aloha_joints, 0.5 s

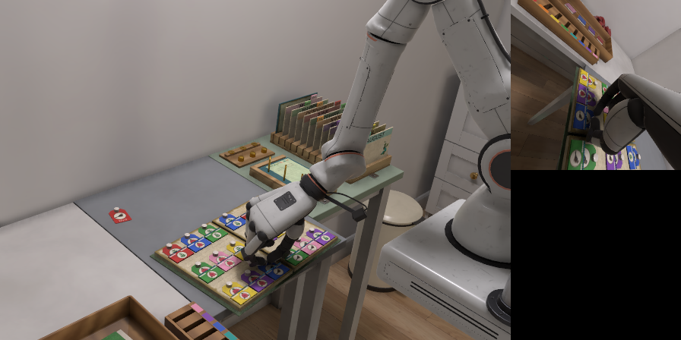R joints -12 33 139 -48 -43 5, 440 207 19, 21 1 -98, 24 97 6, 0, tips 25 51 155, 26 80 157, 9 64 89, -14 61 79, -31 60 72. Torso joints 583. Base. Camera -253 1001 825, 60 -64 -48, -69 -72 9
[-0.213, 0.568, 2.426, -0.831, -0.752, 0.084, 0.00, 0.025, 0.051, 0.155, 0.026, 0.080, 0.157, 0.009, 0.064, 0.089, -0.014, 0.061, 0.079, -0.031, 0.060, 0.072, 0.583, 0.000, 0.000, 0.000]

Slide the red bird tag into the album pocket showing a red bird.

[-0.233, 0.554, 2.319, -0.951, -0.679, 0.240, 0.03, 0.025, 0.049, 0.155, 0.025, 0.085, 0.157, 0.009, 0.061, 0.102, -0.014, 0.058, 0.088, -0.030, 0.056, 0.080, 0.583, 0.000, 0.000, 0.000]
